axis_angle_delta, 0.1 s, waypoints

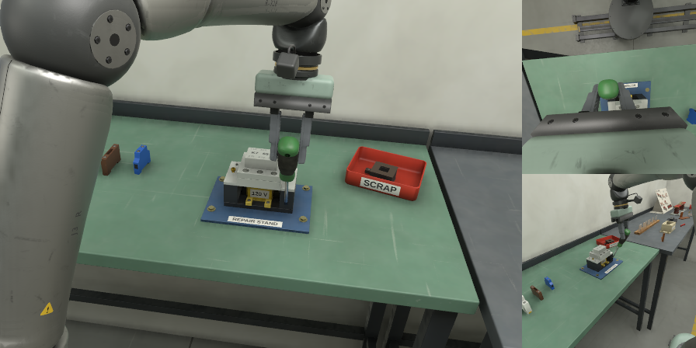R 457 -233 182, -20 0 -98, 0 100 0, 32. Camera -161 -262 535, 84 9 -54, 14 -99 4

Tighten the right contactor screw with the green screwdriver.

position: 5.7 -0.1 1.7; rotation: -0.09 -1.00 0.03 4.4; gripper: 2.2
